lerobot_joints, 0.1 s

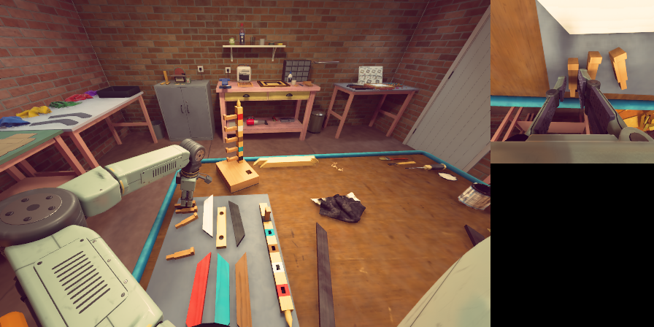R joints -35 105 99 96 87 89 52, 769 -52 46, 9 24 -97, -93 36 0, 21. Torso joints 612. Base. Head -29 36. Camera 233 -42 578, 71 -39 -58, -48 -88 0
{"j1.pos": -35.2, "j2.pos": 105.2, "j3.pos": 99.1, "j4.pos": 96.1, "j5.pos": 87.4, "j6.pos": 89.2, "j7.pos": 51.8, "grip.pos": 18, "t1.pos": 611.7, "forward.pos": 0.0, "left.pos": 0.0, "turn_left.pos": 0.0, "pan.pos": -28.5, "tilt.pos": 35.6}

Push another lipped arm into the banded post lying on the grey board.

{"j1.pos": -35.0, "j2.pos": 104.3, "j3.pos": 100.1, "j4.pos": 96.2, "j5.pos": 88.4, "j6.pos": 88.2, "j7.pos": 51.5, "grip.pos": 18, "t1.pos": 611.8, "forward.pos": 0.0, "left.pos": 0.0, "turn_left.pos": 0.0, "pan.pos": -28.4, "tilt.pos": 35.6}
